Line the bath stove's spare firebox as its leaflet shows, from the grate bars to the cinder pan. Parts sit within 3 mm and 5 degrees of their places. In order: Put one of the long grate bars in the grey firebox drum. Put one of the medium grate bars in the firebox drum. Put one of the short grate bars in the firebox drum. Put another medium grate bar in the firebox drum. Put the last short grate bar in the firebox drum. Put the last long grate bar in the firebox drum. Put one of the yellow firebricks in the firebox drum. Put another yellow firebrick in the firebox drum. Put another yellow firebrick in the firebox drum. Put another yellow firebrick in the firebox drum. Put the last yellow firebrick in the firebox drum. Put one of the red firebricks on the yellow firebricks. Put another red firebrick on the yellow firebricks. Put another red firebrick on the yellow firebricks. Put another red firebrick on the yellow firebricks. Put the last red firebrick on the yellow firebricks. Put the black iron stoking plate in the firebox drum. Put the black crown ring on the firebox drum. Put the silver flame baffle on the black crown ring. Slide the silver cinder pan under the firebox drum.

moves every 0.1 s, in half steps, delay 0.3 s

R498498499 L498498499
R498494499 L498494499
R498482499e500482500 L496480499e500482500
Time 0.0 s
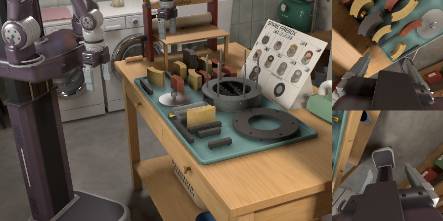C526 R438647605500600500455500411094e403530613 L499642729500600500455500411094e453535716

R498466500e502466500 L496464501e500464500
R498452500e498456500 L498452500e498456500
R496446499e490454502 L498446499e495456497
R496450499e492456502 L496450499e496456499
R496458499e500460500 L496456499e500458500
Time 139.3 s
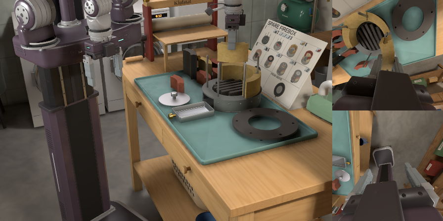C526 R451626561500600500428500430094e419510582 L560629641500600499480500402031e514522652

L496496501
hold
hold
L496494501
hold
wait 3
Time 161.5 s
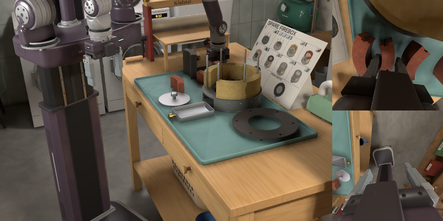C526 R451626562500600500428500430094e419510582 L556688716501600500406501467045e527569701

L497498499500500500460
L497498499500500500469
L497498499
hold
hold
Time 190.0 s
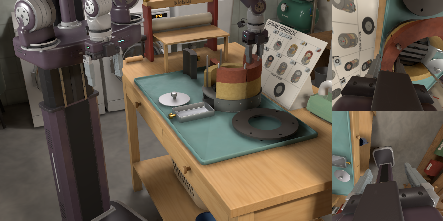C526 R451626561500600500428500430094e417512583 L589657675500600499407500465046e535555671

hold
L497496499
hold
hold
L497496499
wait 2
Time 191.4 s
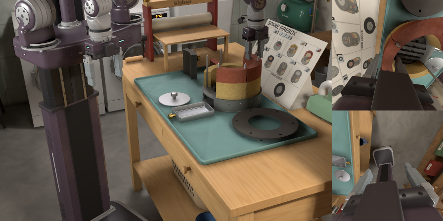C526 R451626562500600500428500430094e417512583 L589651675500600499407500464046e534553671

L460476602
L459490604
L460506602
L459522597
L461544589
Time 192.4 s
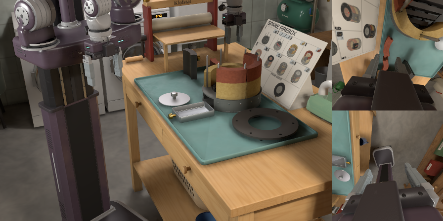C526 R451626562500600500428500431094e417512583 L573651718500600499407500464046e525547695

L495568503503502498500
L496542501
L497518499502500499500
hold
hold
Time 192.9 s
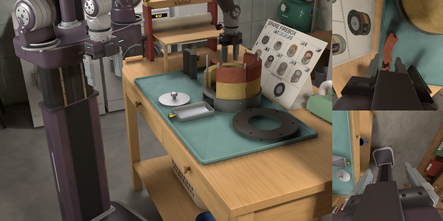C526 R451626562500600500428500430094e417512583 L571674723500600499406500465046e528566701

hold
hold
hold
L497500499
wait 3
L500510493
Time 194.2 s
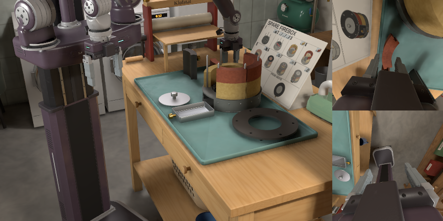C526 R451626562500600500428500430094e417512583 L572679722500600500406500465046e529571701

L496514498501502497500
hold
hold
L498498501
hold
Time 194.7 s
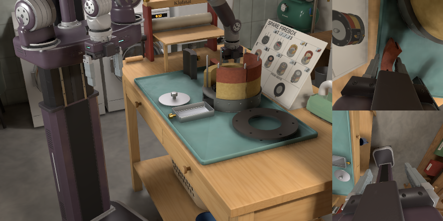C526 R451626562500600500428500430094e417512583 L573688721501600500406501466046e530579700

L497498499500500500460
L497498499500500500460
L497496499500500500463
hold
hold
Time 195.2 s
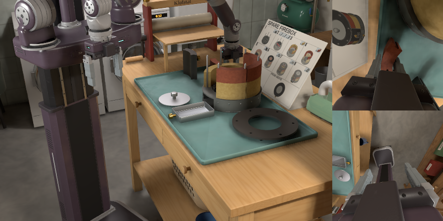C526 R451626562500600500428500430094e417512583 L573688721501600500406501466031e530579700

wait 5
L497486499
L497474499
L498452501
L497434499500498500500
L497426499500492500500
L497432499498486501500
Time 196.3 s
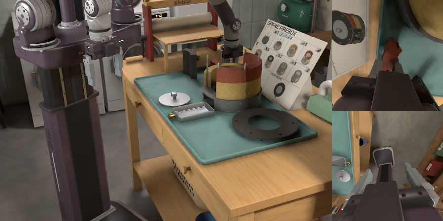C526 R451626562500600500428500430094e417512583 L573686721501600500406501466031e530577700

L499450498498486501500
L499468498500490500500
hold
L497492499
hold
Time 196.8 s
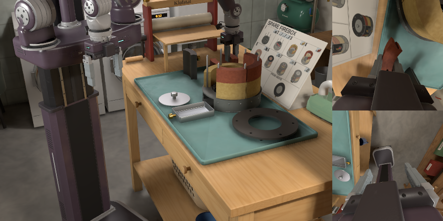C526 R451626562500600500428500430094e417512583 L572670721501600500409501458031e528563699

hold
L497484499500496500500
L497468499500492500500
L496446498500484500500
L497426495500472500500
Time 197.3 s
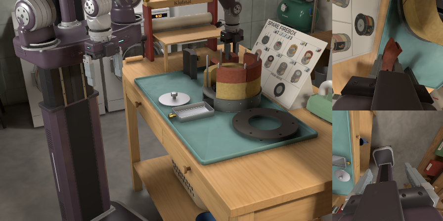C526 R451626562500600500428500430094e417512583 L572668721501600500410501456031e528562699

L496412491498460501500
L496404483499450503500
L495404467499442503500
L494412451500438500500
L492438431498442501500
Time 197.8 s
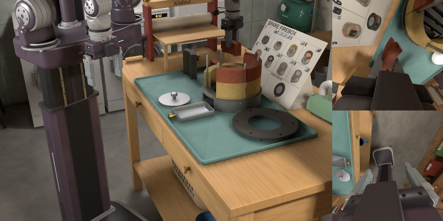C526 R451626562500600500428500431094e417512583 L572651719501600500425501434031e525550697

L491462415498446501500
L490482413498454501500
Re498500501 L491492422498466501500e503478462
L491496443498478501500
L494496466498488501500
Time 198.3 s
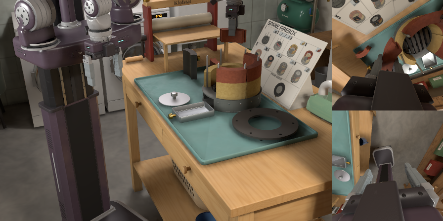C526 R451626562500600500428500430094e417512583 L571635702500600500469500405031e520534686

L496496483
hold
hold
hold
hold
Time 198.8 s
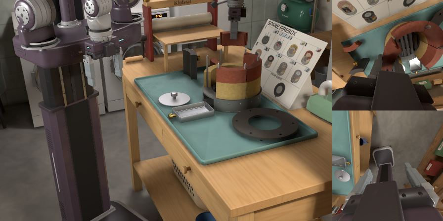C526 R451626562500600500428500430094e417512583 L570635691499600499484499401031e520531680

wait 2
L497502499501502497500
L496508498
L496512498
L497516499
L498518501502502499500
L497520499
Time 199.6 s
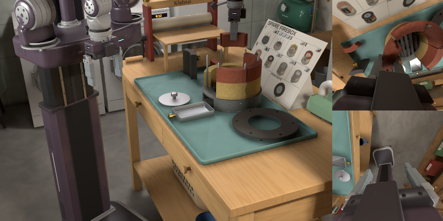C526 R451626562500600500428500430094e417512583 L570636691500600500483500402031e521531679

L496538498
L497554499
L497562499
L499578498
L499568498
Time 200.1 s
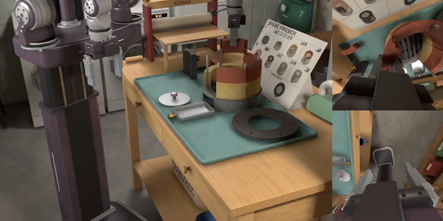C526 R451626562500600500428500430094e417512583 L570644691501600500482500402031e523536680

L496530498
hold
L494496499
hold
L497498499
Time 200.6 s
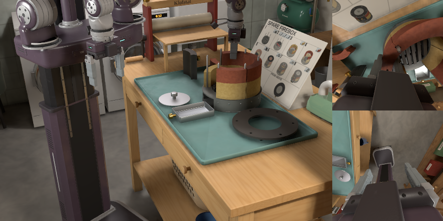C526 R453626562500600500428500430094e417512583 L570657691499600500481500402031e528545681

L497500499500500500515
L497500499499500498500
hold
hold
hold
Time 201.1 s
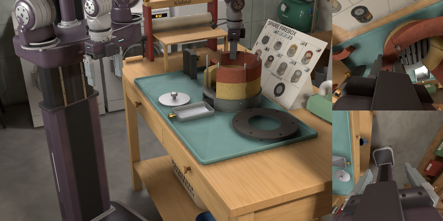C526 R452626562500600500428500430094e417512583 L570657691500600501482501402044e528545681

hold
hold
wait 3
L497484499
L498466501
L496442505
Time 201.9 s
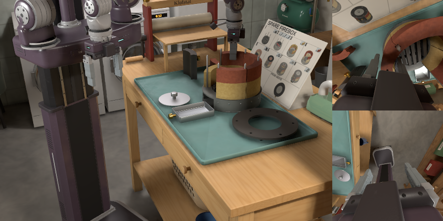C526 R451626562500600500428500430094e417512583 L570657691501600500482500402046e528545681

L494428516500502500500
L486444548500512500500
L479472584500522500500
L474488602498528501500
L473494604499534503500
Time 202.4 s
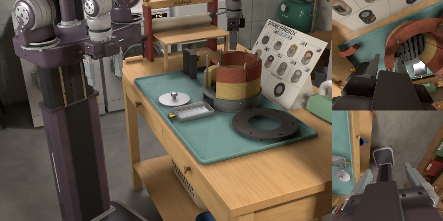C526 R451626561500600500428500430094e417512583 L569644694501600500480500402046e524537681

L473498604501540502500
L474500602502542499500
L472510598502542499500
L473524597503544501500
L476542590503544501500
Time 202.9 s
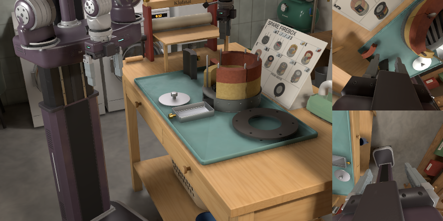C526 R451625562500600500428500430094e417512583 L563642721500600499450499413046e519538696

L480560581502544499500
L483576564502540499500
L486588548502536499500
L490590528502530499500
L493584514504524499500
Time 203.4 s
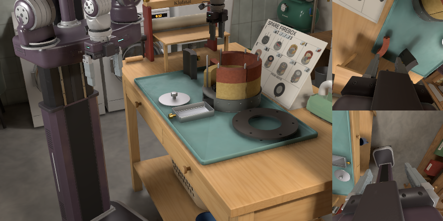C526 R451625562500600500428500430094e417512583 L558653745500600498420499440046e517550711

L496562505504516499500
L498538501502508499500
L499516498
hold
hold
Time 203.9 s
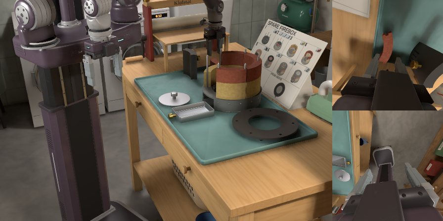C526 R451625562500600500428500430094e417512583 L556674751499600499409499460046e518570717

hold
hold
L501510494502502499500
L505524489
L506538487
L505546489
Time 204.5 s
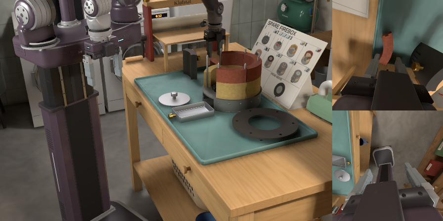C526 R451625562500600500428500430094e417512583 L556676751500600500408500460046e518572717

L503542493501500497500
L499528498
L497514499
hold
hold
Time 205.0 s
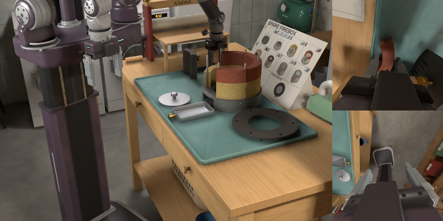C526 R451625562500600500428500430094e417512583 L558687749500600500408500461046e520581716

hold
L497498499500500500460
L497498499500500500460
L499498498500500500460
L499498498500500500490
L499498498500500500490
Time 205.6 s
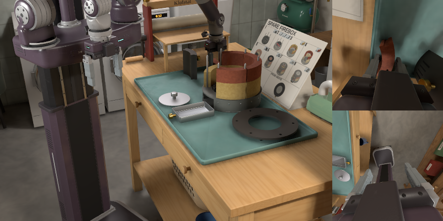C526 R451626562500600500428500430094e417512583 L558688749501600500408501461044e519582716

L499498498500500500490
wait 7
L499498496
hold
L499498498
hold
L499496498
L499488498
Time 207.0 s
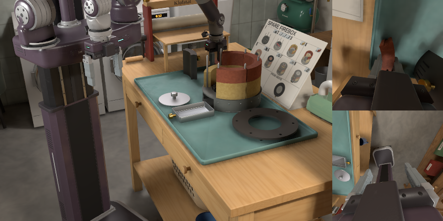C526 R451625562500600500428500430094e417512583 L558688749501600500408501461031e520582716

L497476499
L497454499
L500436500500502500500
L499428498500506500500
L498432497500508500500
L498448497500508500500
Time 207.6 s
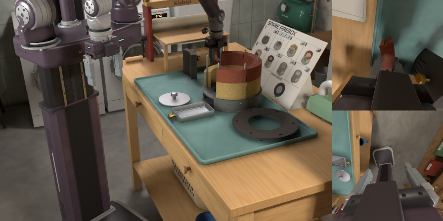C526 R451625562500600500428500431094e417512583 L558682749501600500408501461031e519577716

L499466498500506500500
hold
L500492500
hold
hold
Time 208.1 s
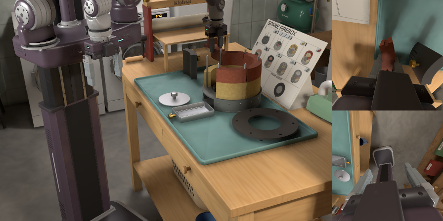C526 R451626562500600500428500430094e417512583 L558669748501600500406501467031e518565715

L496480498500504500500
L496462498500508500500
L497436492500514500500
L494414484500520500500
L492402470500528500500
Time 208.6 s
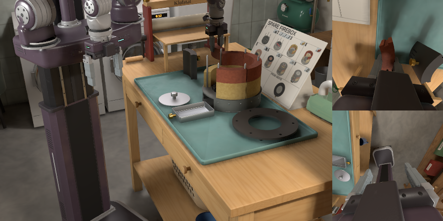C526 R451625562500600500428500431094e417512583 L558667748501600500405501469031e518564715

L489404452498536501500
L487412434498542501500
L483428417498544501500
L482450404498544501500
L480466395498546501500
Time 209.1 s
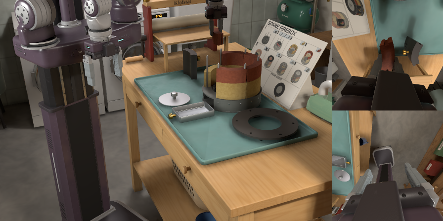C526 R451626562500600500428500431094e417512583 L556644740501600500400501494031e515544709

L478480392498546501500
L477490390498546501500
L476496389498544501500
L477496390498538501500
L478496395498532501500
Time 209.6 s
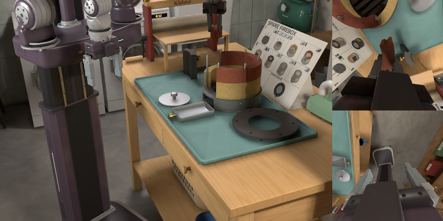C526 R451626562500600500428500430094e417512583 L551635713501600500407501536031e510527693

L480496405498526501500
L485496431498518501500
L488498457497510499500
L492498481
L496496493
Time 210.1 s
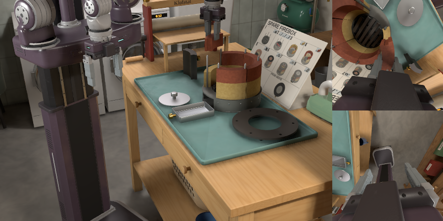C526 R451626561500600500428500430094e417512583 L546634686500600500422500562031e508521678

hold
hold
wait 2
L496496501
hold
hold
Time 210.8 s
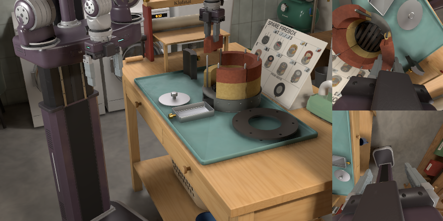C526 R451626562500600500428500431094e417512583 L545635682500600499424501565031e507520675

hold
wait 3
L497502499501498502500
L497508499
L496512498
L496514498
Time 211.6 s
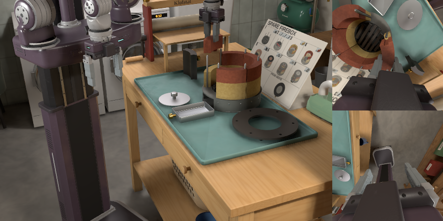C526 R451626562500600500428500431094e417512583 L545635682500600499423501564031e507520675

L497518499
L496526501
L496544501
L494556499
L494552499
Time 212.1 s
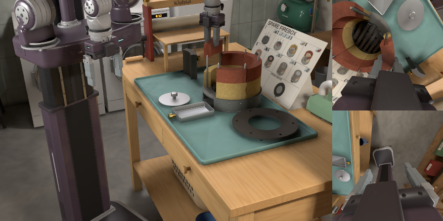C526 R451626562500600500428500430094e417512583 L545640682499600500423500564031e510523675

L494540499
L494524499
L494512499
hold
L496498501500500500500
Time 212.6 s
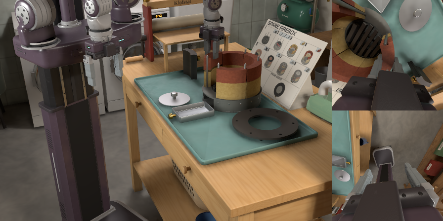C526 R452626562500600500428500430094e417512583 L545654682500600500423500564031e518533677

hold
hold
L496498501500500500515
hold
hold
L497498499
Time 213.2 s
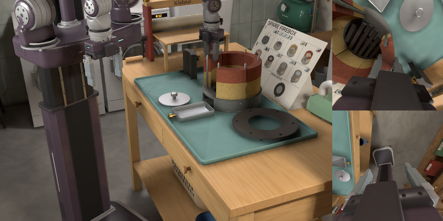C526 R451626561500600500428500430094e417512583 L545655682500600500423500564031e519534677

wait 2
L497486499
L498468501
L494448506
L491438518500496500500
L483454550501482502500
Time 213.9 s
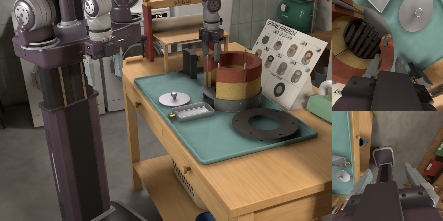C526 R451626562500600500428500430094e417512583 L545654682500600500423500564046e518533677

L472480581501470502500
L466494597500460500500
L466498600500452500500
L465498598501448502500
L465498598501444502500
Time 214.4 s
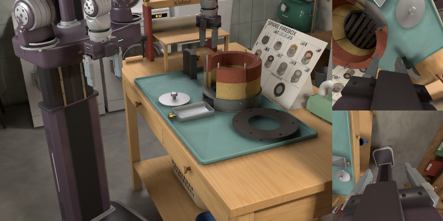C526 R451626561500600500428500430094e417512583 L542643693500600500416500554046e510525682

L465502595503442501500
L465508595503444501500
L465518595503448501500
L467530592503450501500
L473546575503458501500
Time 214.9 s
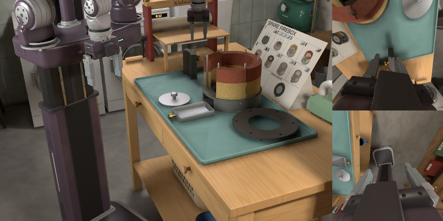C526 R451626562500600500428500431094e417512583 L533643720500600499400500507046e504527698

L481554554501468502500
L487546528503480501500
L494532509503490501500
L497516502
hold
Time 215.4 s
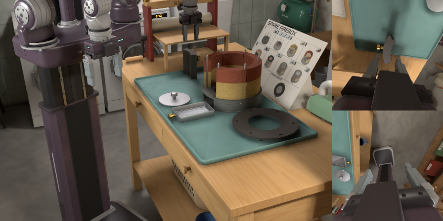C526 R451625562500600500428500430094e417512583 L526653741500600499406499466046e502538713

L499498498
hold
hold
hold
hold
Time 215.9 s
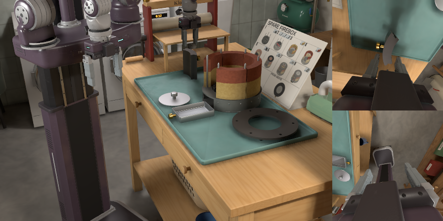C526 R451626562500600500428500431094e417512583 L526658743499600500408499462046e502541715

L500498500
hold
L499498498
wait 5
L500510493
L504526488
L506540487501500497500
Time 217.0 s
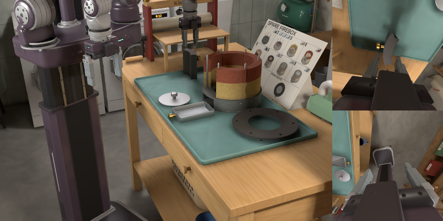C526 R451625562500600500428500430094e417512583 L526658743499600500408499462046e502542715

L505548489
L502544492
L499532496
L497514499
hold
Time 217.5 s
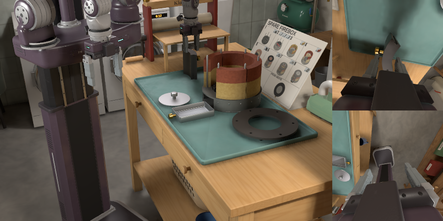C526 R451625562500600500428500430094e417512583 L527666741500600500408500462046e505548716

hold
hold
L500498500500500500460
L500498500500500500460
L499498498500500500463
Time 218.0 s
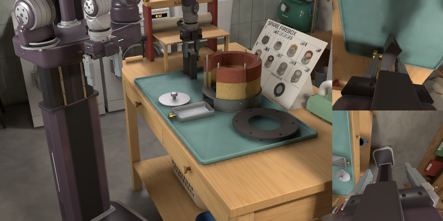C526 R451625562500600500428500430094e417512583 L527671740500600500408500462046e506551717

hold
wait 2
L499488498
L499476498
L500450500
L497430499502498499500
